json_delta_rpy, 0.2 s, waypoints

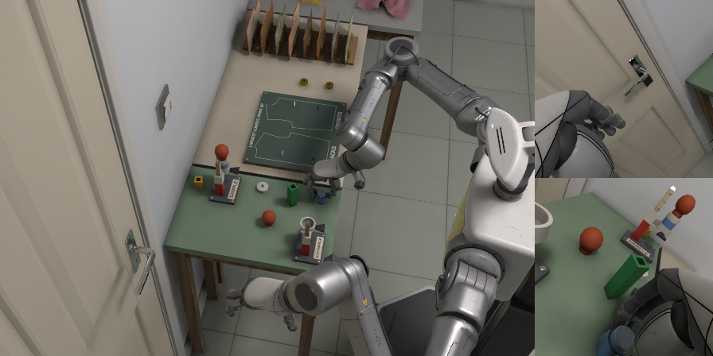R 511 -82 21, 0 0 -100, 99 17 0, 29, tips 15 28 135, 26 73 136, 7 73 136, -11 43 72. L 454 500 375, 0 0 -100, -100 0 0, 104, tips 9 10 133, 25 -112 135, 6 -113 135, -11 -113 131. Base. Camera 234 1039 1566, 23 -57 -79, -92 -38 1

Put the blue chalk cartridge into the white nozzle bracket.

{"right": {"position": {"x": 0.0, "y": 0.1, "z": 0.0}, "grip": 0.13, "thumb": {"thumb_x": 1.0, "thumb_y": 10.0, "thumb_z": -3.0}, "index": {"index_x": -1.0, "index_y": -4.0, "index_z": -2.0}, "middle": {"middle_x": 0.0, "middle_y": -4.0, "middle_z": -2.0}, "ring": {"ring_x": 0.0, "ring_y": 0.0, "ring_z": -2.0}}, "left": {"position": {"x": 0.1, "y": -0.1, "z": 0.0}}}
